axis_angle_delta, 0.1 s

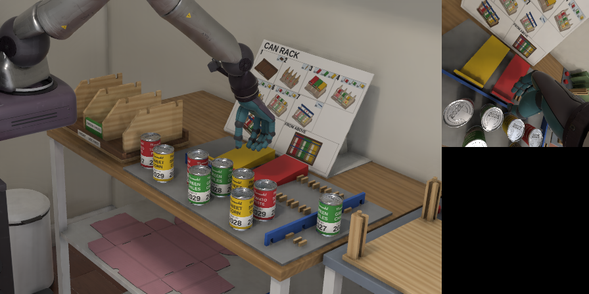R 503 -273 951, -26 0 -96, 96 3 -26, 26, tips 15 26 125, 21 67 126, 4 67 125, -13 68 121, -28 70 109. Base. Camera -618 -1531 1662, 59 71 -39, 78 -63 4

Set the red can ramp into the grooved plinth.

position: 0.0 -0.1 -3.8; rotation: -0.88 -0.46 -0.07 0.4; gripper: 2.6; thumb: 0.0 0.0 0.0; index: 0.0 0.0 0.0; middle: 0.0 0.0 0.0; ring: 0.0 -0.1 0.0; little: 0.0 0.1 0.0
base: 0.0 0.0 0.0
